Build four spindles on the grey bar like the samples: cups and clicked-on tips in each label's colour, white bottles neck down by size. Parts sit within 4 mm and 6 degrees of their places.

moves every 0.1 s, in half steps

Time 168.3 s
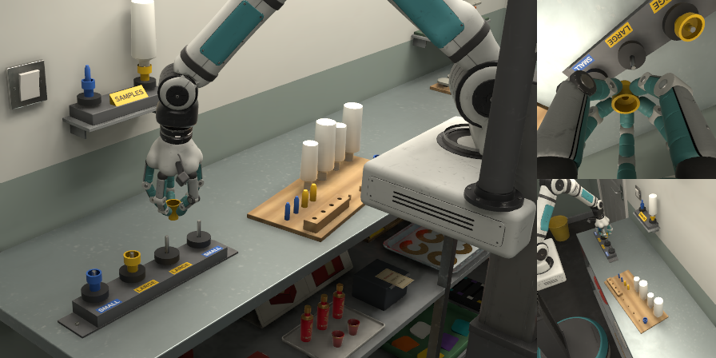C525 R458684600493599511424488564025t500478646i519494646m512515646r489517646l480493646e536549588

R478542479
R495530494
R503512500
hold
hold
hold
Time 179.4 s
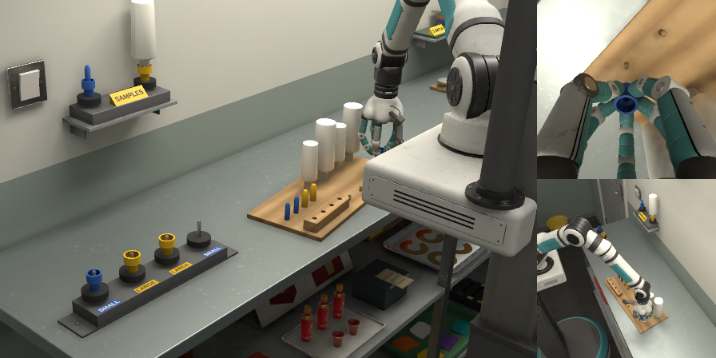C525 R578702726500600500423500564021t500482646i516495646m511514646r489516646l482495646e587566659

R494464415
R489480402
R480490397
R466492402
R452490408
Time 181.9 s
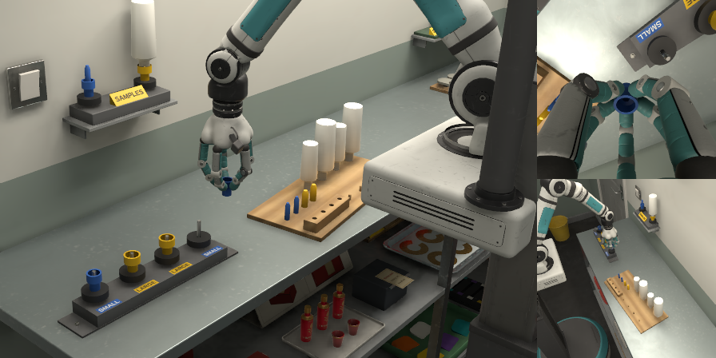C525 R482681624500600500423500564021t500482646i516495646m511515645r488516646l482494646e547542603

R427508440
R442522454
R466538472
R487536488
R498520496
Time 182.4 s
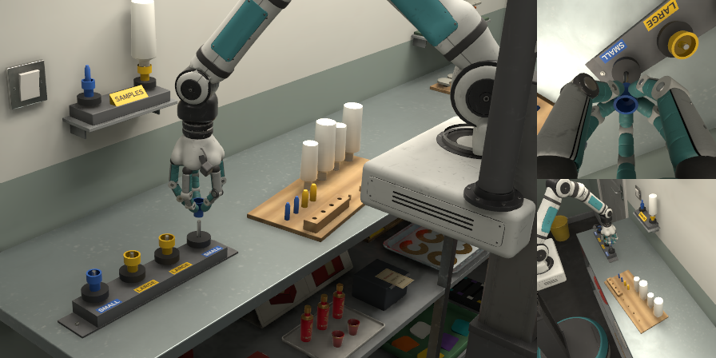C525 R470689615501600500423500564021t500482646i516495646m511515645r488516646l482494646e537550599

hold
hold
hold
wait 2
R503498502
R505498504
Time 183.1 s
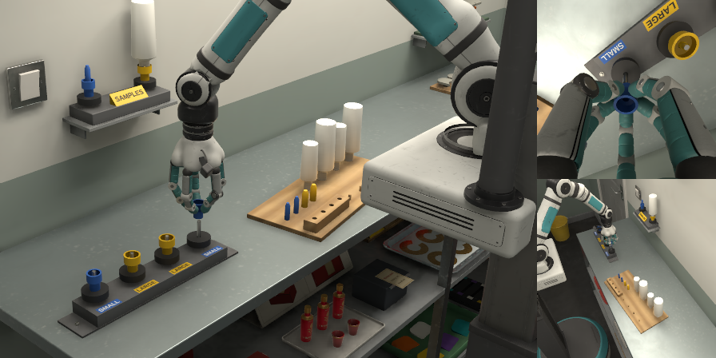C525 R470689615500600500423500564021t500482646i516495646m511515645r488516646l482494646e536550599

R505498504t499519488i474508482m482481483r519477480
hold
R504498501
hold
hold
R503502500
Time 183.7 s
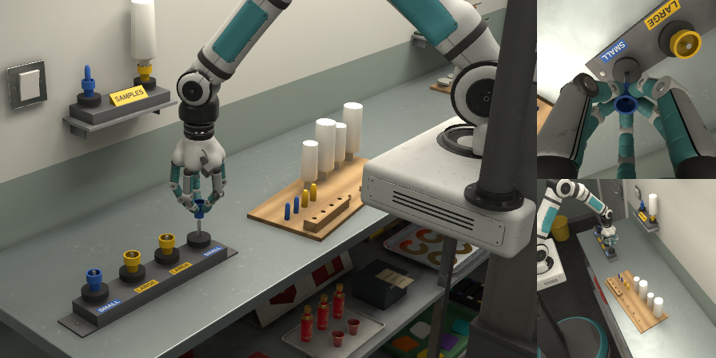C525 R471689616500600500423500564021t500482646i516495646m511515645r488516646l482494646e537550599

R502506497
R502510497
R503510500
R504510501
R503508500
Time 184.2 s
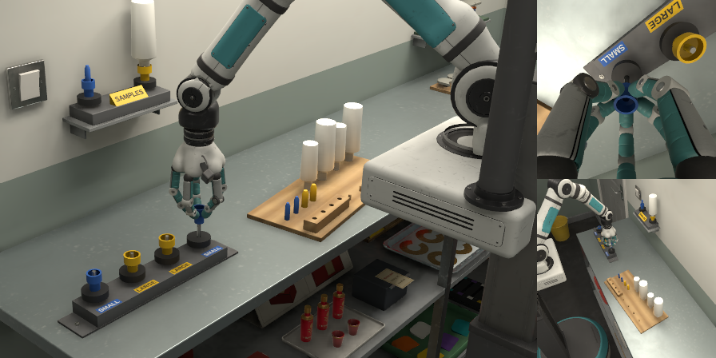C525 R471692615500600500423500564021t500482646i516495646m511515645r488516646l482494646e535551599

R503508500
R502508501
R502508501
R503510500
R503510500t499519488r520477479l529507480
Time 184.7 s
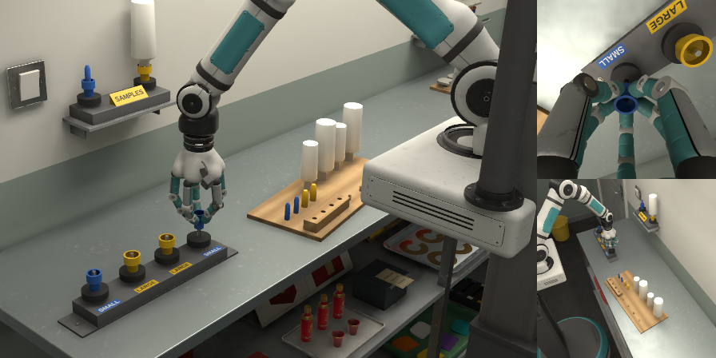C525 R471696615500600500423500564021t500482646i516495646m511515645r488516646l482494646e533553600

R503508500t499519488
R502508501t499519488
R502508501t499519489r519477480
R503508500t499519489
R503510500t499519489
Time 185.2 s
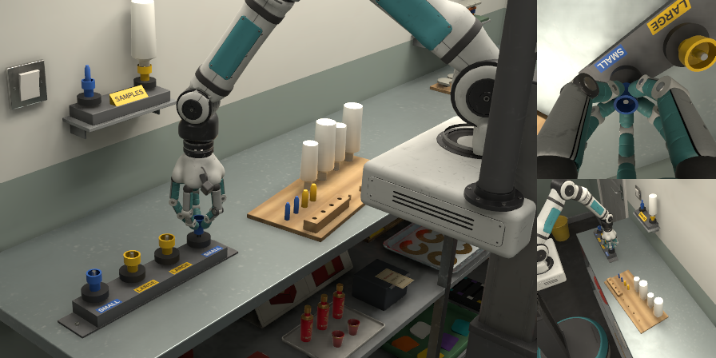C525 R471698615500600500423500564021t500482646i516495646m511515645r489516646l482494646e532555600

R504510501t499519489
R504508501t499514492i481506488m487486489r514483487l521505487
R503506500t500504498i494502497m496496497r504495497l507502497
R503504500t500499500i501500500m500501500r500501500l499500500
R503502500
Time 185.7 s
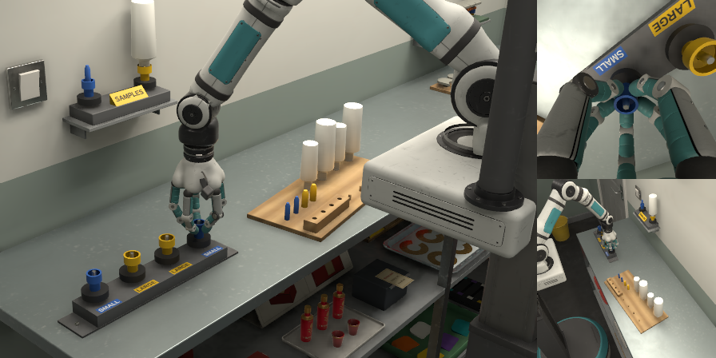C525 R471700615500600500423500564025t500480646i518494646m512516646r488517647l480494647e531556600

Rt500499500m500500499r500500499
Ri500500499m500500499l500499500
Rt500497500i503499500m502502500r498502500l498499500
Rt500494500i507497500m503505501r497504500l495498500
Rt500493500i508497500m504506501r497505500l494498500
Rt500496500i505498500m502503500r498503500l497499500
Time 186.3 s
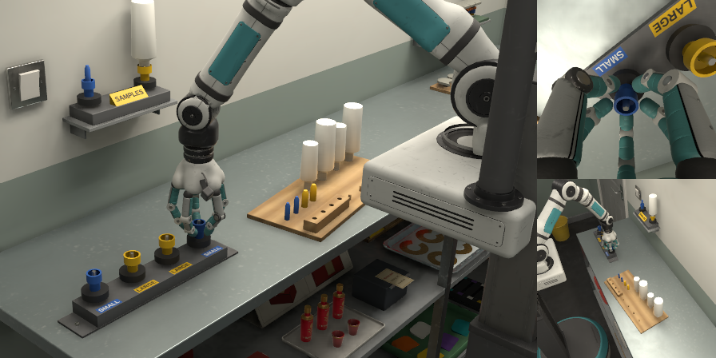C525 R471701615500600500423500564037t500474646i524492646m515521646r485521646l475492646e531557600

Rm501501500r499501500
R502492501
R502472501
R506452502
R517448510
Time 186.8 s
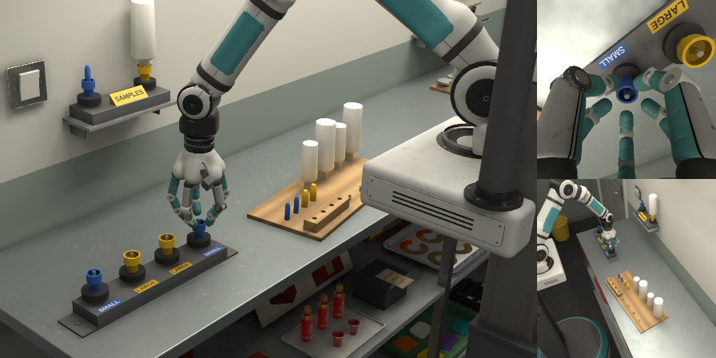C525 R471694616500600500423500564038t500473646i525492646m516521646r484522646l475492646e533553600

R529456525t500501500i499500500m499499500r501499500l502500500
R550474543500504500500t500504500i497501500m498497500r502497500l503501500
R568488556500508500500t500505498i493502497m496494497r504494497l507502497
R576500565500508500500t500500501i500500501m500500501r500499500l501500500
R579504568500508500500t500501501i499500501m500500501r501499501l501500501
